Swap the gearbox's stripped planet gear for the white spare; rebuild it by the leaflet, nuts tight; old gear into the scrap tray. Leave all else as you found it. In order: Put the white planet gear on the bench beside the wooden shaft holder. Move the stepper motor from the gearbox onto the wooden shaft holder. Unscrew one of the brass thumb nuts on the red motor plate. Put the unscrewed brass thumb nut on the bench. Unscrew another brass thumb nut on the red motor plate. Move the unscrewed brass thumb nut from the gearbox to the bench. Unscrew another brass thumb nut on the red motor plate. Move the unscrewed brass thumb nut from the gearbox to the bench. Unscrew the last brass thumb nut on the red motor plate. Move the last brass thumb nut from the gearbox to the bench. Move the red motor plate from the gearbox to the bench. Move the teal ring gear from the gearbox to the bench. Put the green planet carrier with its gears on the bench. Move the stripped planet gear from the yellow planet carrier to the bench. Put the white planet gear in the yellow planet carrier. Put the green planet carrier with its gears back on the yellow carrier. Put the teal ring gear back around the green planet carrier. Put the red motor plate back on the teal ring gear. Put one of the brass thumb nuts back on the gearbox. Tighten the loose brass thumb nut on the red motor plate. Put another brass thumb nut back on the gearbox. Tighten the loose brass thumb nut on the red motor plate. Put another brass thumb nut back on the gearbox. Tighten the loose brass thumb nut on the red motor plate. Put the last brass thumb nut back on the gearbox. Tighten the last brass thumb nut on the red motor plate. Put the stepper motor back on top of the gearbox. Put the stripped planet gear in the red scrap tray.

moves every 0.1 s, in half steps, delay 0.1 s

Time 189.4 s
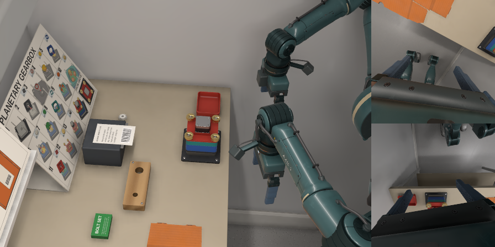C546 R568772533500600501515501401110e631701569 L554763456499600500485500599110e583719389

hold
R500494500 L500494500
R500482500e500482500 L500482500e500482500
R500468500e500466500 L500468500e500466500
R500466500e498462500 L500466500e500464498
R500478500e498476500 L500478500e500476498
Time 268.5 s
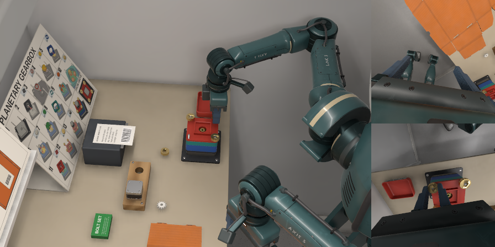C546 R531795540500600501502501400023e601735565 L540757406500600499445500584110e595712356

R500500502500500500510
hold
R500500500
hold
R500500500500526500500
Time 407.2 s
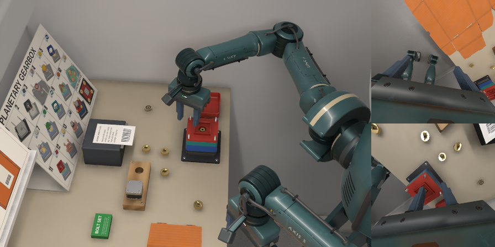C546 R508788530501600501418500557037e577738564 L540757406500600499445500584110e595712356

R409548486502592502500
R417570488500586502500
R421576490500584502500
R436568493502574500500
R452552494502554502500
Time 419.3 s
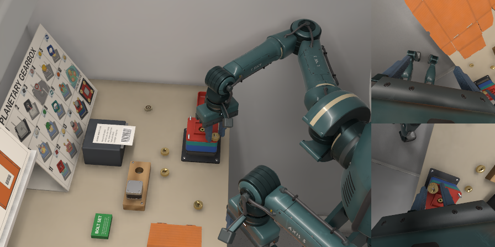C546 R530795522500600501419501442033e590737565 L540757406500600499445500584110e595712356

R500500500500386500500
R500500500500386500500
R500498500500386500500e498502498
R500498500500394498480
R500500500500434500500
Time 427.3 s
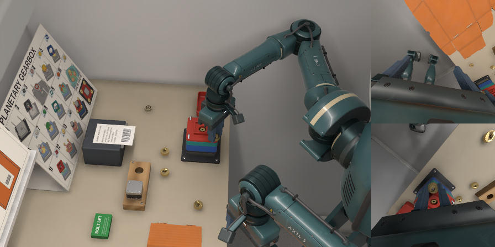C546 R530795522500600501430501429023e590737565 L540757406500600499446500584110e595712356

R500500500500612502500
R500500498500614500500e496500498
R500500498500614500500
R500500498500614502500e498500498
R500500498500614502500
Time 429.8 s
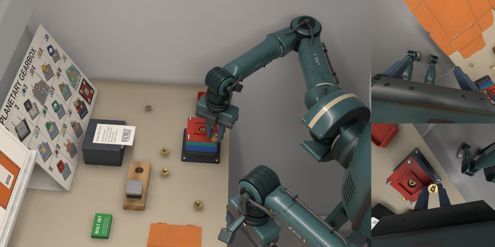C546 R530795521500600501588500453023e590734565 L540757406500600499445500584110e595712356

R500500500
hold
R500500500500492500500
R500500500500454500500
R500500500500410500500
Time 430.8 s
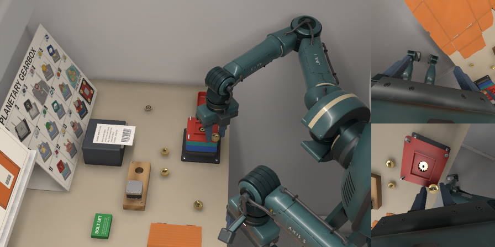C546 R530795521500600501582499557033e590734565 L540757406500600499445500584110e595712356

R500500500500384498500
R500500500500384498500e498504500
R500500500500384500500
R500500500500386500500
R500498500500386500500e500504500
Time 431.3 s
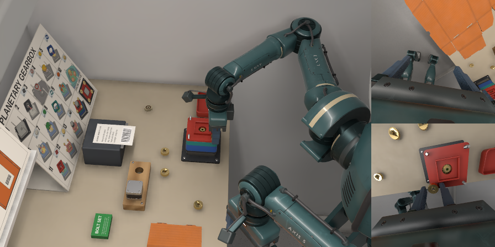C546 R530795521500600501489499599033e590735565 L540757406500600499445500584110e595712356

R500500500500386500500
R500500500500384500500
R500500502500384498500e502504502
R500500500500384498500
R498500500500384500500e502506502
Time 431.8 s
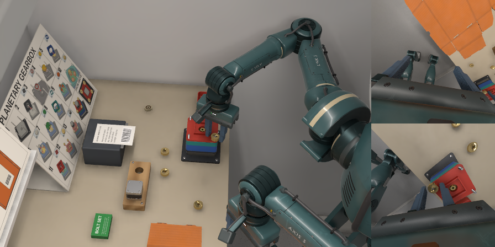C546 R530795522500600501408499538033e590736565 L540757406500600499445500584110e595712356

R500500500500386500500
R500500500500386498500e498502500
R500500500500386498500
R500500500500384500500e500508500
R500500500500392500480
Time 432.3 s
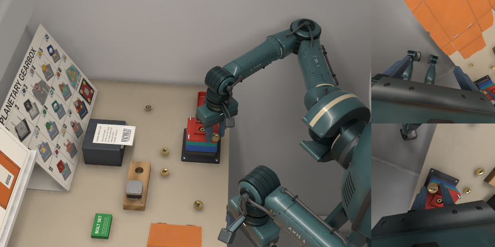C546 R530795521500600501422501438033e590736565 L540757406500600499445500584110e595712356

R500500500500432500500
hold
R500500500500496500500
R500500500500508500500
R500500500500548500500
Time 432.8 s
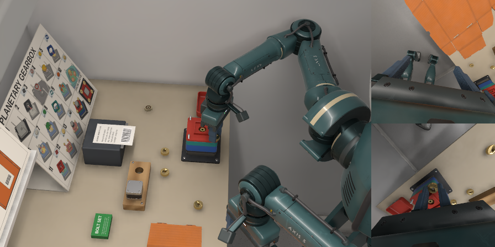C546 R530795522500600501453501412023e590737565 L540757406500600499445500584110e595712356

R500500500500590500500e500500500
R500500500500610500500
R500500500500614500500e500500500
R500500500500616500500
R500500500500616502500e502500500
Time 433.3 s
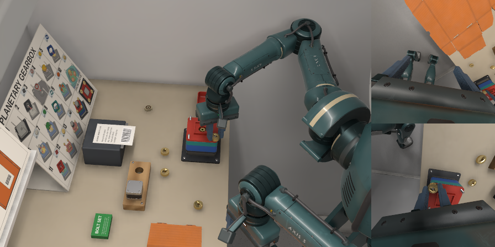C546 R530795522500600501402500479023e590736565 L540757406500600499445500584110e595712356

R500500500500616502500
R500500500500614502500e502500500
R500500500500616502500
R498500500500616502500e498500498
R498500500500616502500
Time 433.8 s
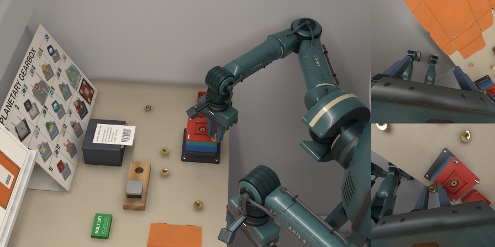C546 R530795522500600501435500576023e591735565 L540757406500600499445500584110e595712356

R498500500502614502500e498500500
R498500500502616500500
R498500500500616502500
R498500500500616502500e502496500
R498500500502614500500
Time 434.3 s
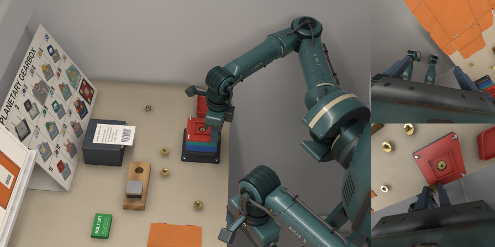C546 R530795521500600501535499594023e591734565 L540757406500600499445500584110e595712356

R498500500502614500500e496500500
R498500500500616500500
R498500500500616502500e498500498
R498500500502616502500
R498500500500616500500e498500500
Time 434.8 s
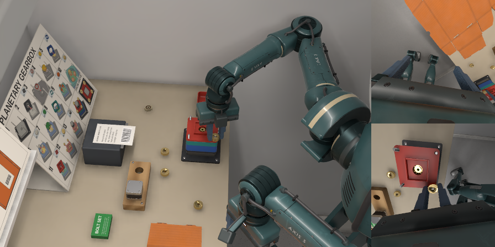C546 R530795521500600501599500514023e590734565 L540757406500600499445500584110e595712356

R498500500500606500500
R500500500500568500500
hold
R500498500500504500500
hold
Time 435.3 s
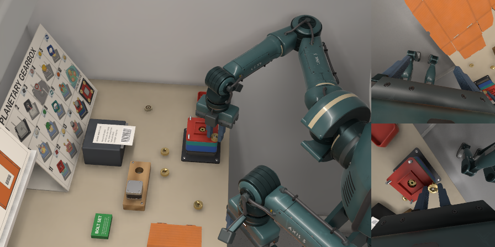C546 R530795521500600501589500454023e590733565 L540757406500600499445500584110e595712356

R500498500500500500510
hold
R500500500
hold
R500500500500492500500
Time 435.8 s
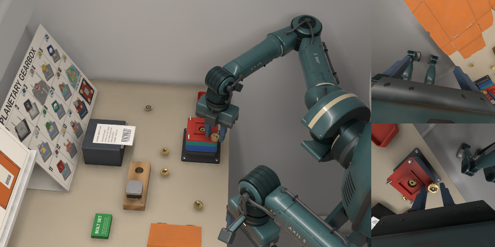C546 R530795521500600501588500453033e590733565 L540757406500600499445500584110e595712356

R500500500500452500500e500504500
R500500500500410500500
R500500500500392500500e500504500
R500500500500388500500
R500500500500386500500e502508502
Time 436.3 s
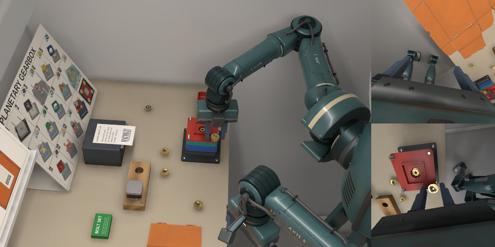C546 R530795521500600501599500516033e590734565 L540757406500600499445500584110e595712356

R500500500500386500500
R502500500500386500500
R502500500500386500500e502502500
R500500500500386500500
R500500502500386500500e500510500
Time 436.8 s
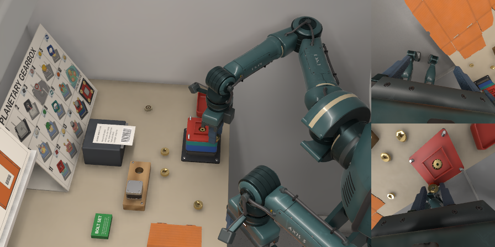C546 R530795521500600501534499594033e591734565 L540757406500600499445500584110e595712356

R500500502500386500500
R500500500500386500500
R500500500500388498500e498500500
R500500500500388498500
R498500500500386500500e498506500
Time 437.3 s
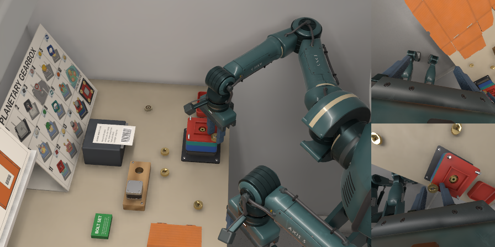C546 R530795522500600501435500576033e591735565 L540757406500600499445500584110e595712356

R500498500500386500500
R500500498500386500500e498508500
R500500500500386500500
R500500500500386500500
R500500500500386500500e500506500
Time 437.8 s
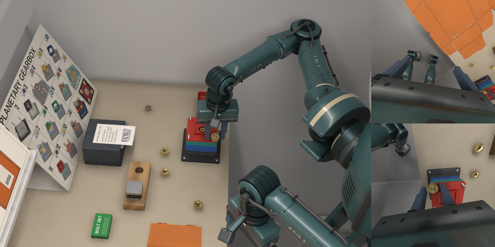C546 R530795522500600501402500480033e590736565 L540757406500600499445500584110e595712356

R500500500500386498500
R500500500500386498500
R500500500500386500500e498502498
R500500500500386500500
R500500500500388500500
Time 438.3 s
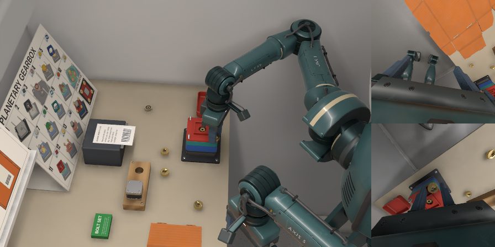C546 R530795521500600501469501405033e590737565 L540757406500600499445500584110e595712356

R500500500500394500480e500502500
R500500500500434500500
R500500500500476500500
hold
R500500500500508500500
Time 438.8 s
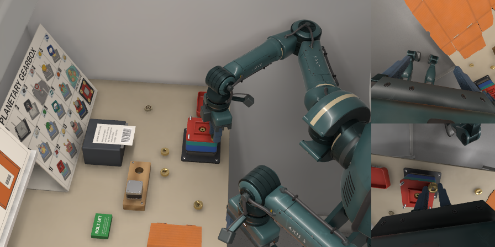C546 R530795521499600501530501405023e591737566 L540757406500600499445500584110e595712356

R500500500500550500500
R500500500500594500500e496500498
R500500500500614500500
R500500500500618500500e496500498
R500500500500620500500
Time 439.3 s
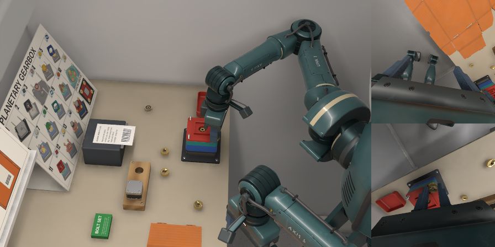C546 R530795522500600501463501407023e591737565 L540757406500600499445500584110e595712356

R500500500500618500500e500498500
R500500500500618500500
R500500500500620500500e502502502
R500500500500620500500
R500500500500618500500e500500500
